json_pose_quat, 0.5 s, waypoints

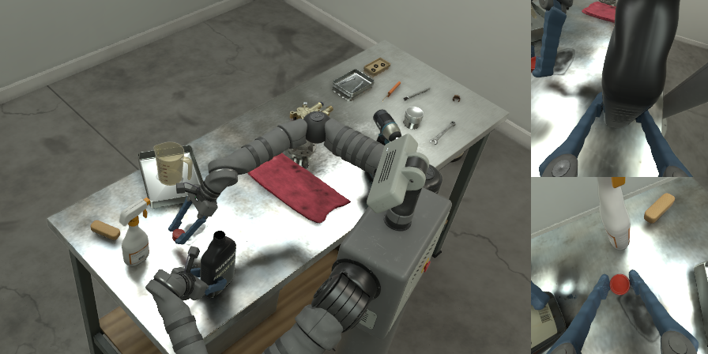R 614 127 58, 28 50 -82, 87 -49 0, 38. L 435 200 54, -5 -76 -64, -100 6 0, 53. Camera -200 1141 1599, 33 -63 -70, -84 -53 8
{"right": {"position": [0.614, 0.127, 0.058], "rotation": [0.151, -0.823, -0.481, -0.262], "gripper": 0.038}, "left": {"position": [0.435, 0.200, 0.054], "rotation": [0.309, 0.621, -0.660, 0.288], "gripper": 0.053}}

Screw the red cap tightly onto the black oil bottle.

{"right": {"position": [0.551, 0.119, 0.168], "rotation": [0.194, -0.729, -0.615, -0.229], "gripper": 0.030}, "left": {"position": [0.434, 0.201, 0.055], "rotation": [0.309, 0.621, -0.659, 0.289], "gripper": 0.044}}
